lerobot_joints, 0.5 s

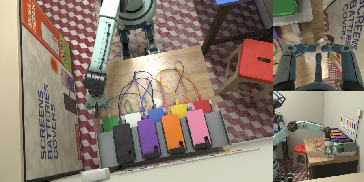R joints 21 30 58 -6 69 109, 599 -259 43, 11 -23 -97, -61 -78 12, 16, tips 0 -16 133, 14 8 133, -13 8 133. Torso joints 60. Base. Camera 867 -41 1054, -28 -2 -96, 17 98 -7
{"j1.pos": 21.0, "j2.pos": 29.6, "j3.pos": 58.1, "j4.pos": -5.9, "j5.pos": 69.2, "j6.pos": 108.9, "grip.pos": 11, "thumb_x.pos": 0.0, "thumb_y.pos": -16.2, "thumb_z.pos": 132.6, "index_x.pos": 14.3, "index_y.pos": 8.3, "index_z.pos": 132.8, "middle_x.pos": -13.5, "middle_y.pos": 8.0, "middle_z.pos": 132.6, "t1.pos": 60.3, "forward.pos": 0.0, "left.pos": 0.0, "turn_left.pos": 0.0}

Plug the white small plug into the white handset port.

{"j1.pos": 22.0, "j2.pos": 32.3, "j3.pos": 56.3, "j4.pos": -5.4, "j5.pos": 68.0, "j6.pos": 106.8, "grip.pos": 14, "thumb_x.pos": 0.0, "thumb_y.pos": -18.2, "thumb_z.pos": 132.6, "index_x.pos": 15.3, "index_y.pos": 9.3, "index_z.pos": 132.8, "middle_x.pos": -15.5, "middle_y.pos": 9.0, "middle_z.pos": 132.6, "t1.pos": 60.3, "forward.pos": 0.2, "left.pos": 0.0, "turn_left.pos": 0.0}
